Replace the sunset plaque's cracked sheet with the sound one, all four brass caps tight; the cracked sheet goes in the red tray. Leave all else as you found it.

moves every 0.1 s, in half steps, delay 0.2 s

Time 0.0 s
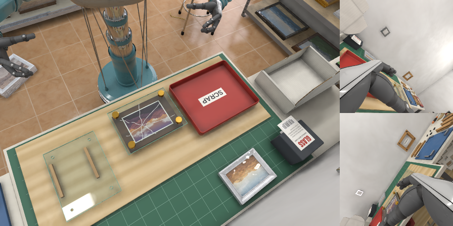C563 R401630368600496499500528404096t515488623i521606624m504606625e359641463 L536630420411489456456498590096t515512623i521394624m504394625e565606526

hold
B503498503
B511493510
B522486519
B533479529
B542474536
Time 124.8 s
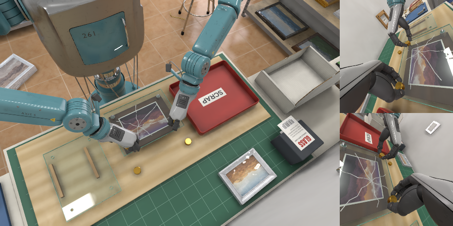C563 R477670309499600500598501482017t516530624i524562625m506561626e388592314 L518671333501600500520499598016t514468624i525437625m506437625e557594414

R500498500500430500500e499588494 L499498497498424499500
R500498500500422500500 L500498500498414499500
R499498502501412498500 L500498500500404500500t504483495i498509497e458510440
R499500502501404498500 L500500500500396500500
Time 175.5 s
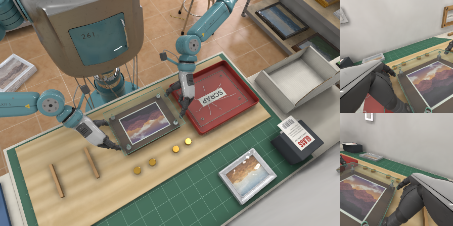C563 R464673317543588521551496414063t517492622i516596625m506543575e360614318 L518673349461588472449505586064t517508623i515403626m506456574e566616442

R504512505 L497512498
R502514504 L494512498
R502512504 L495512497i503501500
R505506503e509498497 L495508497
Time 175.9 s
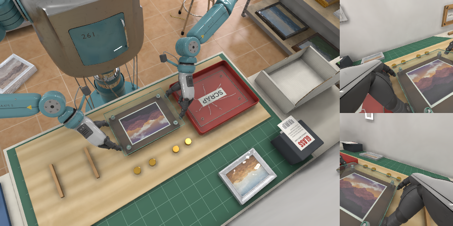C563 R464676317543588521551496414063t517492622i515595626m506543575e361616318 L518676350461588472449504586064t517508623i515403626m506456574e566618442

R505502503 Le500496493
hold
hold
Li502502501
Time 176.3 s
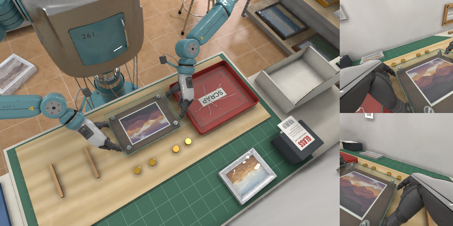C563 R464677317544587521551496414063t517492622i515595626m506543575e361615318 L518677350461588472449505586064t518508623i516403625m506456574e566617441

Li501502501
Ri502499500 Li501503501
hold
Ri502500500 Li501503501
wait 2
Ri501499501
Li502502500
Ri501498501 Li502501500
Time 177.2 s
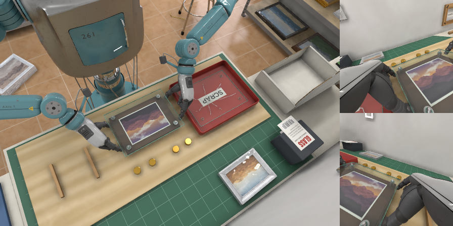C563 R464677317543587521551496414063t517492622i516596626m506543575e361615318 L518677349461588472449505586063t518508623i515404626m506456574e566617441

Li502500500
Ri501499500
hold
Ri501500500
R502500504i501501500 L498500499
R501502503 L500500500
R497502501 L502500501
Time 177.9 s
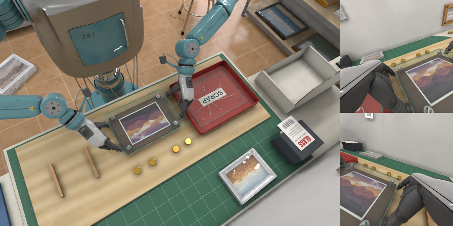C563 R464677317544587521551496414063t517492622i516596626m506543575e361615318 L518677350461588472449505586063t518508623i516404626m506456574e566617441

R496502500 L503500502i501502501
R494500498 L505500503
R492496497i500504499 L507498504t497502501
R492486497t498498501i499508498 L507486504t496503501i499494499
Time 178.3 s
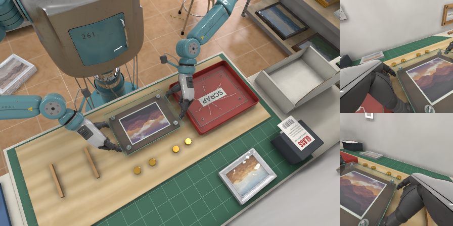C563 R463678317544587522551496414063t519492622i517596626m506543575e360615318 L518677350461588472450505586063t519508623i517404626m506456574e566617442

R495472497t497497501i499508498 L508470503502500501500t497503500i499490497
R495452497506500499500t496497501 L506454502501500506500i499491497
R496438495511500498500t498498500 L504438500502500511500i499494498
R497448498510500495500i500501500 L503448502502500511500
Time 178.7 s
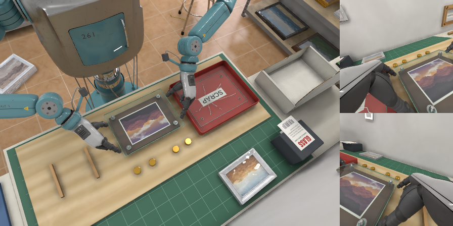C563 R462673316544587522551496414070t517489623i516604624m506543575e358612319 L520673351460587473450504586069t516512623i516398625m506456574e566614445

R498474499 L502474501
R500494500
hold
hold
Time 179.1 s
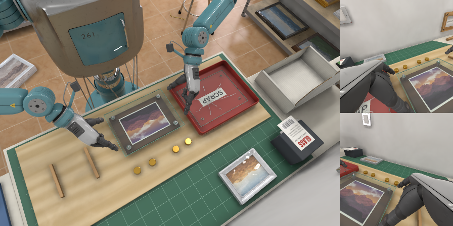C563 R461665316546585527551500414071t516488623i516604624m506543575e355608320 L520665351455585474449500586072t516512623i515394623m506456574e567611447

hold
Li501500500m500500505
Li504500501m499494525
Li507500501m499470545
Li507500501m500446543
